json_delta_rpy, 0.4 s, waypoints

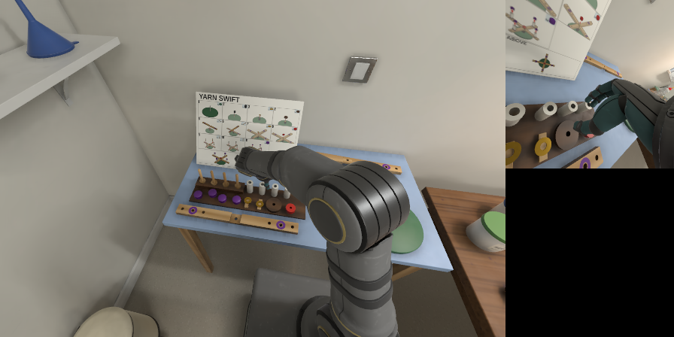R 443 167 107, 0 -1 -100, 68 -73 0, 40, tips 13 13 104, 18 65 105, 3 66 105. Base. Camera 16 172 683, 64 11 -76, 17 -99 0

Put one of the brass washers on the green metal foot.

{"arm": {"position": {"x": -27.3, "y": 83.3, "z": -34.7}, "rotation": {"roll": 0.3, "pitch": 0.0, "yaw": 6.3}, "thumb": {"thumb_x": 0.1, "thumb_y": 0.4, "thumb_z": 0.0}, "index": {"index_x": 0.0, "index_y": -0.2, "index_z": 0.0}, "middle": {"middle_x": 0.0, "middle_y": -0.8, "middle_z": 0.0}}, "base": {"forward": -0.1, "left": -0.1, "turn_left": 0.0}}
